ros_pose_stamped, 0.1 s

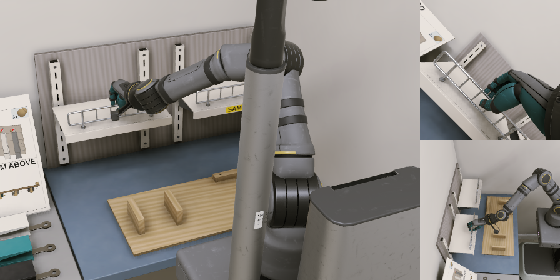R 615 175 1033, 48 5 -87, 87 9 49, 13, tips 13 27 104, 18 52 105, 4 52 105. Base. Camera -694 539 1775, 77 -37 -53, -41 -91 4
pose: {position: {x: 0.6150, y: 0.1749, z: 1.0335}, orientation: {x: 0.649, y: 0.718, z: 0.188, w: 0.168}}
gripper: {position: 0.0127}
thumb: {thumb_x: 0.0128, thumb_y: 0.0270, thumb_z: 0.1044}
index: {index_x: 0.0178, index_y: 0.0522, index_z: 0.1054}
middle: {middle_x: 0.0035, middle_y: 0.0524, middle_z: 0.1055}
base: {forward: 0.0000, left: 0.0000, turn_left: 0.000}

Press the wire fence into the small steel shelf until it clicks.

pose: {position: {x: 0.6140, y: 0.1745, z: 1.0382}, orientation: {x: 0.653, y: 0.713, z: 0.188, w: 0.171}}
gripper: {position: 0.0131}
thumb: {thumb_x: 0.0128, thumb_y: 0.0267, thumb_z: 0.1044}
index: {index_x: 0.0177, index_y: 0.0526, index_z: 0.1054}
middle: {middle_x: 0.0036, middle_y: 0.0525, middle_z: 0.1055}
base: {forward: -0.0001, left: -0.0001, turn_left: 0.000}
